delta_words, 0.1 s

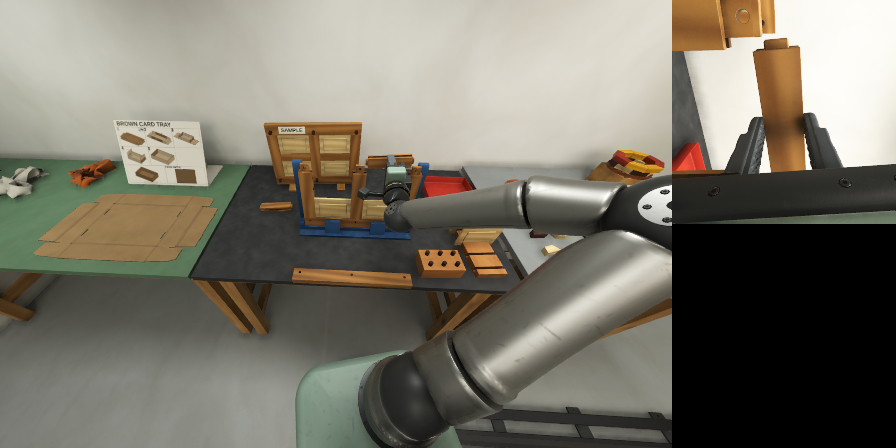R 165 377 601, 5 -1 100, -7 -100 0, 35. Base. Head -9 47. Camera 706, 0 73 68, 100 0 0

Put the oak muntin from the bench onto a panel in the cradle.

R right 1 down 16 away 1 tipaway 0 close 10 B500500500
